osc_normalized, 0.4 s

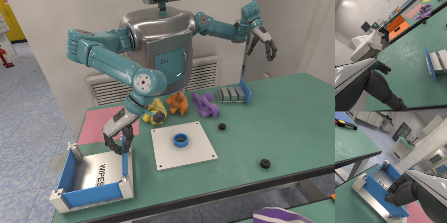R 565 -457 106, -2 -3 -100, -34 -94 3, 0, tips 15 41 124, 20 54 125, 3 54 125. L 452 342 159, 0 0 -100, -100 0 0, 96, tips 15 12 123, 21 -106 124, 4 -106 125. Base. Camera 975 -535 503, -70 42 -57, 56 83 -8

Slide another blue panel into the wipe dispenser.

[0.000, -0.001, -0.060, 0.000, 0.000, 0.000, 1.00, 0.000, 0.000, 0.000, 0.000, 0.000, 0.000, 0.000, 0.000, 0.000, 0.000, 0.000, 0.000, 0.000, 0.000, 0.000, -1.00, 0.000, 0.000, 0.000, 0.000, 0.000, 0.000, 0.000, 0.000, 0.000, 0.000, 0.000, 0.000]
